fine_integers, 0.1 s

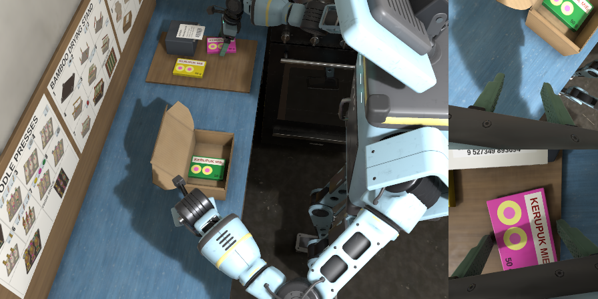R 519 -570 825, 29 5 -95, 18 -98 0, 98. L 473 236 936, 13 -34 -93, -91 -42 3, 56. Base. Camera 300 745 2048, 9 -55 -83, -99 -14 -1
51924,-57043,82496,-30652,-2852,-4680,9765,47273,23595,93616,24357,-15534,4338,5642,0,0,0

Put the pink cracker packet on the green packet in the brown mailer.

51925,-57057,82499,-30663,-2845,-4682,9265,47270,23598,93589,24354,-15530,4332,5642,-19,5,0
